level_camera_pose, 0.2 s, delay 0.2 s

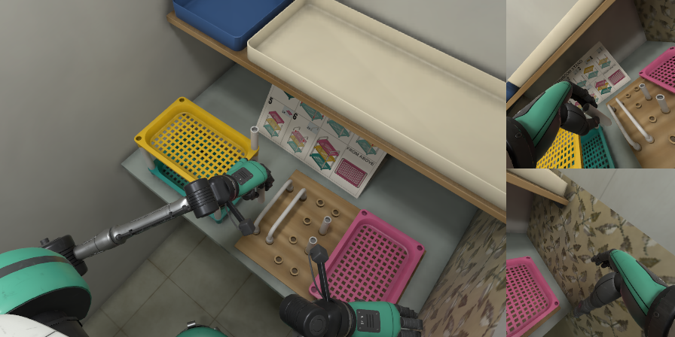R 241 771 118, 34 94 9, 94 -33 -11, 96, tips 15 -12 123, 21 106 124, 4 106 125, -13 107 122, -28 104 102. L 16 830 422, 19 96 20, -68 28 -68, 13, tips 16 -29 124, 24 -59 125, 6 -56 126, -10 -43 56, -22 -42 51. Camera 1094, 0 87 50, 100 0 0
R560693280534594509594467489096t500500500i500500500m500500500r500500500l500500500 L504708355519596520432528432013t500500500i500500500m500500500r500500500l500500500

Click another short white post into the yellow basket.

R562693279534594509594467489096 L482698360520596519431528433000t501483495i499508497m500508496
